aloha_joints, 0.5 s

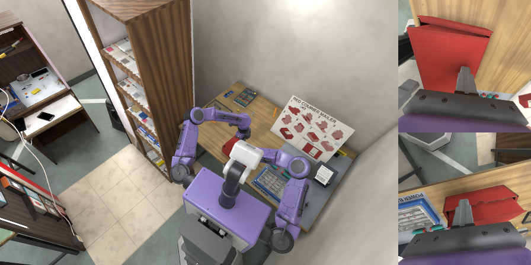R joints 124 -5 58 103 -59 -60 125, 408 90 246, 24 4 -97, 20 98 9, 0. L joints 118 25 44 87 -30 -67 -46, 550 129 248, -4 -17 -98, 98 -21 0, 0. Torso joints 794. Base. Camera -243 -63 1442, 48 33 -82, 56 -83 0
[2.063, 0.437, 0.762, 1.511, -0.525, -1.173, -0.806, 0.00, 2.159, -0.086, 1.007, 1.792, -1.023, -1.050, 2.186, 0.00, 0.794, 0.000, 0.000, 0.000]

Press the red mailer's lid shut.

[2.265, 0.438, 0.659, 1.747, -0.576, -1.146, -0.573, 0.00, 2.389, 0.139, 0.880, 2.139, -1.212, -0.972, 2.392, 0.19, 0.794, 0.000, 0.000, 0.000]
